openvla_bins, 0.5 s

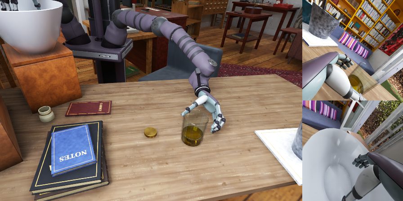R -493 -355 735, -3 83 56, -18 55 -82, 114, tips 15 -24 137, 21 109 141, 4 109 141, -13 110 136, -28 111 118. L 174 71 674, -59 65 -48, -79 -36 49, 104, tips 15 16 140, 21 -103 141, 4 -104 140, -12 -102 136, -28 -104 121. Camera 503, 3 -83 -56

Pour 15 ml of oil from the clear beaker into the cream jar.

128 128 128 128 128 128 255 128 128 128 128 128 128 128 128 128 128 128 128 128 128 128 115 142 117 118 123 135 227 128 133 126 128 127 127 128 129 128 128 128 128 128 128 128
